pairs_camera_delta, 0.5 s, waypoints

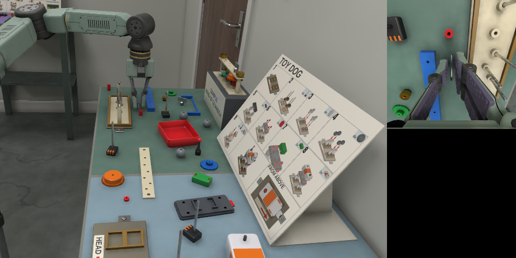R -181 -92 1153, -9 88 47, -98 0 -20, 12. Base. Camera 497, 10 -88 -46

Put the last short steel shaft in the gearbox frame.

position x=-1 y=+8 z=+6 rotation rx=+0.0 ry=+0.1 rz=+0.0 grip=+1 | base forward=+0 left=+0 turn_left=+0.0
